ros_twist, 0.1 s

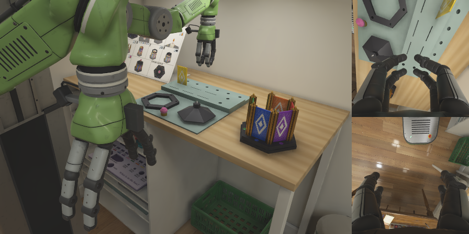R 362 -139 225, 0 0 -100, 0 100 0, 126, tips 18 -74 147, 18 74 147, -18 74 147, -18 -74 147. L 195 661 180, 0 -1 -100, -6 100 -1, 14, tips 18 15 147, 18 -15 147, -18 -15 147, -18 15 147. Base. Camera 586 -384 501, -40 79 -46, 89 45 1

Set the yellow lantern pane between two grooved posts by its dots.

right_twist: {linear: {x: 0.000, y: 0.000, z: 0.000}, angular: {x: 0.00, y: 0.00, z: 0.00}}
right_gripper: {position: 0.126}
right_thumb: {thumb_x: 0.000, thumb_y: 0.000, thumb_z: 0.000}
right_index: {index_x: 0.000, index_y: 0.000, index_z: 0.000}
right_middle: {middle_x: 0.000, middle_y: 0.000, middle_z: 0.000}
right_ring: {ring_x: 0.000, ring_y: 0.000, ring_z: 0.000}
left_twist: {linear: {x: -0.219, y: 0.145, z: -0.026}, angular: {x: 0.00, y: 0.01, z: -0.42}}
left_gripper: {position: 0.014}
left_thumb: {thumb_x: 0.000, thumb_y: 0.000, thumb_z: 0.000}
left_index: {index_x: 0.000, index_y: 0.000, index_z: 0.000}
left_middle: {middle_x: 0.000, middle_y: 0.000, middle_z: 0.000}
left_ring: {ring_x: 0.000, ring_y: 0.000, ring_z: 0.000}
cmd_vel: {linear: {x: 0.000, y: 0.000}, angular: {z: 0.00}}
